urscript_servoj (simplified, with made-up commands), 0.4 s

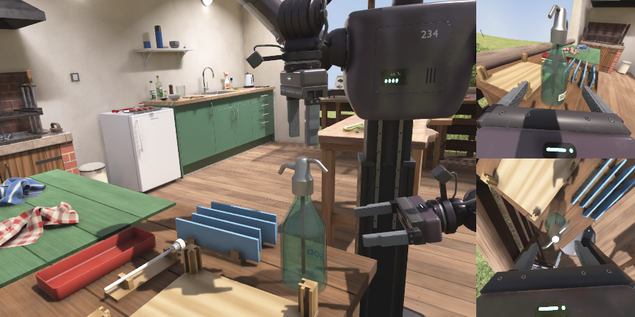R joints -23 136 35 124 -66 34 39, 401 -243 1107, 0 0 -100, -90 -44 0, 75. L joints 67 33 -118 98 18 18 -121, 396 -124 920, 4 -98 -18, -100 -4 0, 110. Torso joints 765. Base. Camera 1032 -209 1239, -93 -24 -27, -24 97 -6
right: servoj([-0.4082, 2.3690, 0.6063, 2.1665, -1.1463, 0.6004, 0.6839])
right: rq_move(81)
left: servoj([1.1658, 0.5688, -2.0655, 1.7176, 0.3119, 0.3168, -2.1040])
left: rq_move(0)
set_torso([0.765])
set_base([0.000, 0.000, 0.0000])

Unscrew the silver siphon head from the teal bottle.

right: servoj([-0.4547, 2.3649, 0.5830, 2.1783, -1.1054, 0.5408, 0.6594])
left: servoj([1.1076, 0.4743, -2.0406, 1.6394, 0.3284, 0.2786, -2.1107])
